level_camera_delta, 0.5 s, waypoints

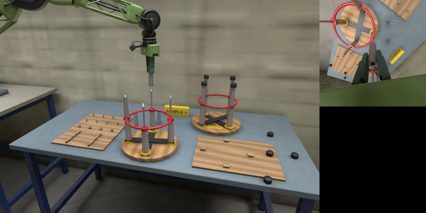R -49 249 1056, 0 100 0, -48 0 88, 20. Base. Camera 584, -1 37 93, 100 2 0

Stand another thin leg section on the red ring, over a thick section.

R499567500499500501480 B500500500
